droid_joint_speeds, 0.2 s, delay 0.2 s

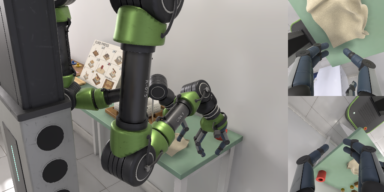R joints -13 -15 122 -31 -81 -129, 403 -204 87, 0 0 -100, -77 64 0, 36, tips 0 -27 145, 12 26 147, -12 26 146. L joints -44 -7 112 -11 -67 -163, 380 -41 68, -1 0 -100, 88 -47 -1, 36, tips 0 27 145, 12 -26 146, -12 -26 147. Torso joints 657. Base. Camera -292 -654 631, 60 70 -39, 77 -64 1

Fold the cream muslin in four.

[0.00, 0.00, 0.00, 0.00, 0.00, 0.00, 0.72, 0.000, 0.000, 0.000, 0.000, 0.000, 0.000, 0.000, 0.000, 0.000, -0.04, -0.06, -0.15, -0.04, 0.21, 0.08, 0.71, 0.000, 0.000, 0.000, 0.000, 0.000, 0.000, 0.000, 0.000, 0.000, 0.000, 0.000, 0.000, 0.00]
